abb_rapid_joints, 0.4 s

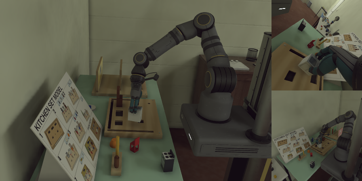R joints 86 45 68 120 -5 45 -93, 385 -54 89, 0 0 -100, 29 96 0, 29, tips 12 18 104, 18 59 105, 4 60 105. Torso joints 542. Base. Camera 449 933 621, -6 -91 -41, -100 3 6
MoveAbsJ [86.4,44.5,68.0,120.2,-5.1,45.4,-93.4], vmax, fine, tool0;
g_MoveTo 29.1;
Set_thumb [12.1,18.1,104.4];
Set_index [17.6,59.4,105.1];
Set_middle [3.6,60.1,105.3];
Set_torso [541.5];
Set_base [0.0,0.0,0.0];

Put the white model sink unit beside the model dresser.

MoveAbsJ [89.9,40.6,67.0,121.8,0.5,35.0,-84.4], vmax, fine, tool0;
g_MoveTo 14.5;
Set_thumb [13.0,33.8,100.5];
Set_index [16.9,49.0,102.2];
Set_middle [3.9,54.4,103.8];
Set_base [0.0,-0.1,0.0];
